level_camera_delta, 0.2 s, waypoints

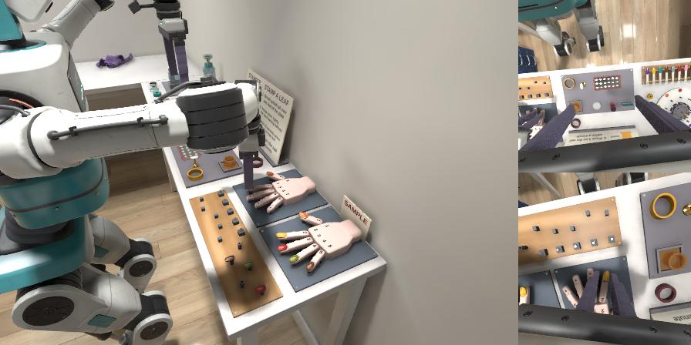R -30 504 645, 0 100 0, -8 0 100, 24. L -248 286 890, 0 100 0, -46 0 89, 128. Base. Camera 556, 0 59 81, 100 0 0

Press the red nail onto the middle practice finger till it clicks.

R508488422500488500500 L500500500 B500500500
